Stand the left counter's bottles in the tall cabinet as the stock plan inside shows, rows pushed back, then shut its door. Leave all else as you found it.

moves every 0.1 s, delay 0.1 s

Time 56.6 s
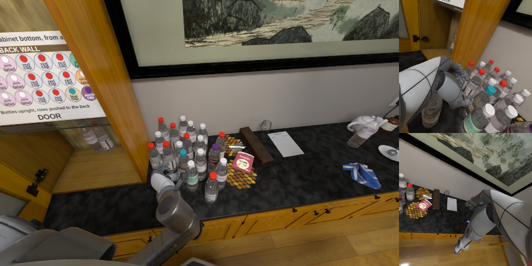C545 R610538299500600500528500596104t509490633i525612635m507613635r489613631e654535224 L475636335528559576594500466040t514477634i526421635m507422635r489457571e425645237 E516545

L533494495499503500500e527504510
L518496497
L505498498
L499500499500501500500
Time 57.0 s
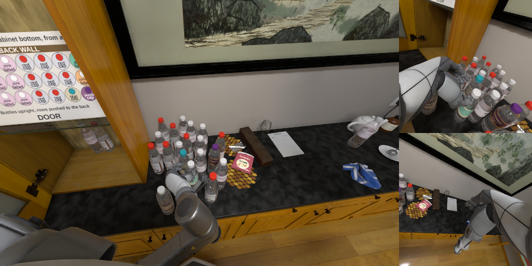C545 R610538299500600500528500596104t509490633i525612635m507613635r489613631e653535224 L487634333529560574593500463040t514477634i526421635m507422635r489457571e435647242 E516545

hold
hold
hold
L499500499
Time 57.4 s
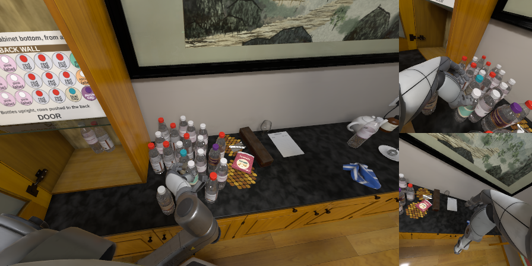C545 R610538299500600500528500596104t509490633i525612635m507613635r489613631e654535224 L487635333530560574593500463040t514477634i526421635m507422635r489457571e435647242 E516545

hold
hold
hold
L500509509
